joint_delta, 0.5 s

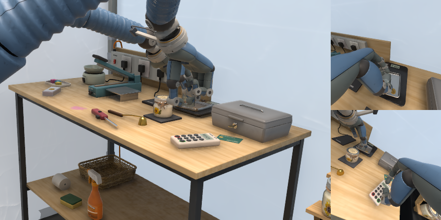R joints 135 29 42 104 84 47 -102, 747 -201 134, 0 0 -100, 100 -7 0, 7, tips 29 51 176, 32 99 179, 11 70 120, -18 65 106. L joints 107 -19 -19 37 14 -27 59, 1061 62 85, 30 -40 -86, -81 -59 -1, 48, tips 27 -35 198, 42 -106 199, 11 -111 199, -19 -69 90. Torso joints 179. Camera -172 -1029 459, 68 68 -27, 72 -70 5

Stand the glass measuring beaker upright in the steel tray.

R500500500500500500500501t500500500i500501500m500500499r500500500 L503500502502500497499485t500487498i500502500m500510497r500500500
